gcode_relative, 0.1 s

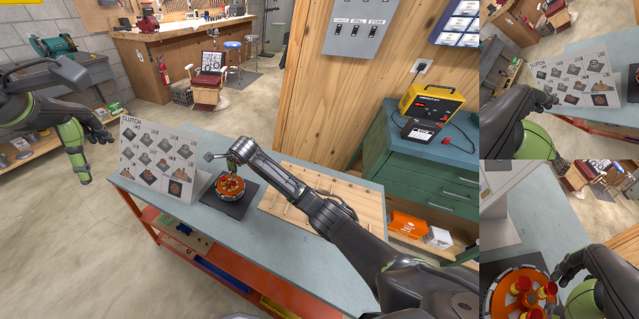R 599 -104 133, 0 0 -100, 100 -2 0, 28, tips 15 26 124, 24 68 126, 7 68 126, -10 40 66, -21 39 59. L 424 194 426, 0 -1 -100, -100 0 0, 96, tips 15 12 123, 21 -106 124, 4 -106 125, -13 -107 122, -28 -104 102. Base. Camera 105 -17 658, 72 -17 -67, -22 -97 0

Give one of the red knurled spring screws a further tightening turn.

T1 G91 G1 X3.6 Y-1.1 Z0.1 A0.0 B-0.1 C3.7 S28.0
